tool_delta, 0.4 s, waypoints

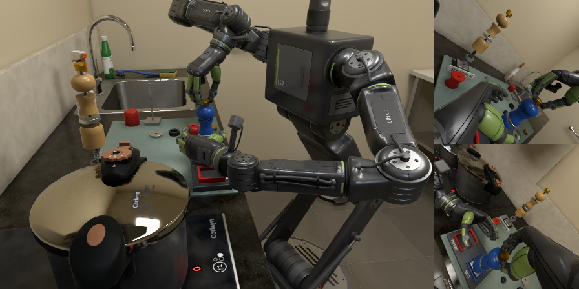R -34 286 860, -2 100 2, -83 0 -55, 16, tips 14 30 124, 24 61 125, 6 62 125, -10 42 56, -22 42 51. L -34 355 794, 8 8 99, 100 0 -8, 76, tips 15 -1 124, 21 -92 126, 4 -92 125, -12 -93 122, -28 -93 108. Base. Camera 487, 0 44 90, 100 0 0

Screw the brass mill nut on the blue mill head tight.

R499500498499499593485t502516495i498492497m499492496r500500500l501499501 L500500500t500500500i500500500m500500500r500500500l500499499 B500500500
